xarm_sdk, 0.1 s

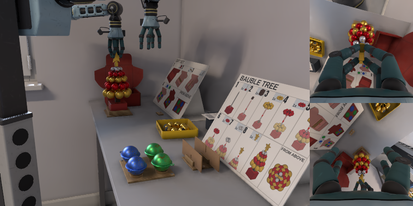R 500 -233 1111, 0 0 -100, -100 -9 0, 100, tips 19 -58 131, 19 58 131, -19 58 131, -19 -58 131. L 483 -41 1062, 0 0 -100, 51 86 0, 5, tips 19 12 130, 19 -9 130, -19 -11 130, -19 10 130. Base. Camera -596 -904 1168, 83 49 -25, 51 -86 0
right.set_servo_cartesian([499.6, -233.1, 1111.5, 179.9, 0.2, -85.1])
right.set_gripper_position(760)
right.move_thumb(18.5, -58.3, 131.2)
right.move_index(18.6, 57.8, 131.1)
right.move_middle(-18.6, 57.5, 131.1)
right.move_ring(-18.6, -58.3, 131.1)
left.set_servo_cartesian([482.6, -40.9, 1061.8, -179.9, -0.1, 149.2])
left.set_gripper_position(39)
left.move_thumb(18.6, 12.0, 129.8)
left.move_index(18.6, -9.3, 130.2)
left.move_middle(-18.6, -11.3, 130.2)
left.move_ring(-18.6, 9.8, 130.3)
base.move(0.0, 0.0, 0.0)

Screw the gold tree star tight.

right.set_servo_cartesian([499.6, -233.5, 1111.4, 179.9, 0.2, -85.1])
right.set_gripper_position(762)
right.move_thumb(18.5, -57.5, 130.6)
right.move_index(18.6, 57.6, 130.9)
right.move_middle(-18.6, 57.7, 131.0)
right.move_ring(-18.6, -57.5, 130.6)
left.set_servo_cartesian([482.2, -40.8, 1061.2, -179.9, -0.2, 121.9])
left.set_gripper_position(0)
left.move_thumb(18.6, -11.1, 117.7)
left.move_index(18.6, 28.5, 100.7)
left.move_middle(-18.6, 28.5, 98.4)
left.move_ring(-18.6, -29.3, 99.3)
base.move(0.0, 0.1, 0.0)
